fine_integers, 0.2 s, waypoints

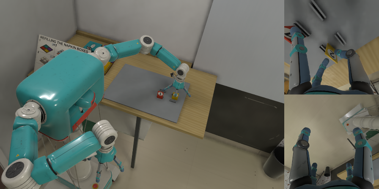R 417 -260 1137, 0 0 -100, -15 99 0, 126, tips 0 -73 124, 73 0 123, 0 73 123, -72 0 123. L 480 550 891, 0 -1 -100, -17 98 -1, 24, tips 0 19 123, 90 0 114, 0 -19 123, -96 0 109. Base. Camera 690 -661 2023, -26 67 -70, 89 44 9
41700,-25953,113656,2352,-31299,17,12610,0,-7258,12357,7258,0,12315,0,7300,12344,-7229,0,12322,47961,55019,89052,2758,-31280,81,2390,0,1854,12333,9008,0,11376,0,-1876,12336,-9607,0,10857,0,0,0

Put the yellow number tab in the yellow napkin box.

41685,-25953,113658,2355,-31305,14,12570,0,-7250,12361,7210,0,12323,0,7248,12357,-7198,0,12335,47941,55025,89031,2754,-31287,76,2409,0,1861,12331,9418,0,11009,0,-1818,12385,-9641,0,10908,3,0,0
